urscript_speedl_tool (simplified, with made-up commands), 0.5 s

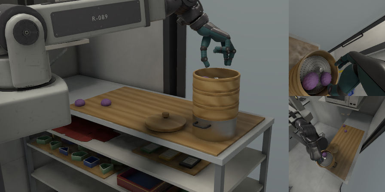R 238 245 1104, 5 98 -21, 98 -1 21, 57, tips 15 11 122, 24 83 123, 6 84 123, -9 32 78, -18 32 70. Base. Camera 523, -1 31 95, 100 2 0

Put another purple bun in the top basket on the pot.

speedl(in_tool([0.171, -0.095, -0.038, -0.10, -0.04, -0.38]), a=5)
rq_move(97)
set_thumb([0.000, 0.000, 0.000])
set_index([0.000, 0.000, 0.000])
set_middle([0.000, 0.000, 0.000])
set_ring([0.000, 0.000, 0.000])
set_little([0.000, 0.000, 0.000])
set_base([0.000, 0.000, 0.000])
